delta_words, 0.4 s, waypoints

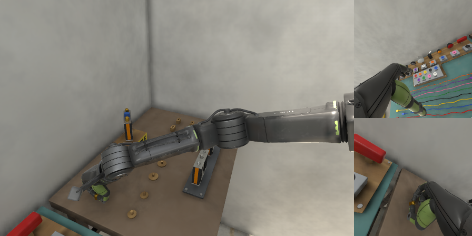R -221 532 400, 0 100 0, -81 0 58, 2, tips 17 34 106, 20 57 108, 7 44 68, -10 40 61, -21 40 55. L -136 166 -167, 0 100 0, 99 0 -14, 96, tips 15 12 123, 21 -106 124, 4 -106 125, -13 -107 122, -28 -104 102. Base. Camera 547, 2 52 85, 100 -3 0

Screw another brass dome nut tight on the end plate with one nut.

R right 38 up 59 away 25 ccw 10 close 2t501509496i501491495m500500497r500501496l500500497 L right 0 tipaway 0 B500500500
